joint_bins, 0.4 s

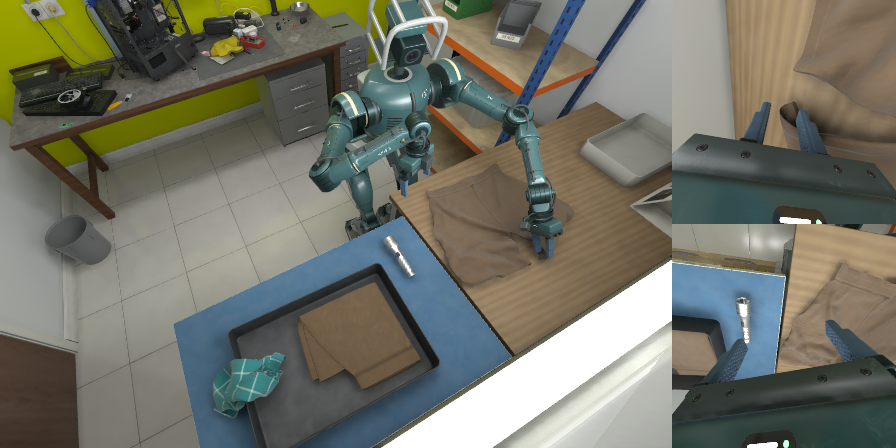R joints 97 40 -62 110 100 -113 52, 409 -155 239, 15 6 -99, -36 93 0, 110. L joints 90 18 -104 50 75 -47 127, 746 172 45, 63 -2 -78, -78 7 -63, 37. Torso joints 284. Base. Camera 905 -645 1021, -50 21 -84, 44 90 -4

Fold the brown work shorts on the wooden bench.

129 127 128 127 129 127 128 254 150 133 129 135 158 102 76 118 126 128 128 128
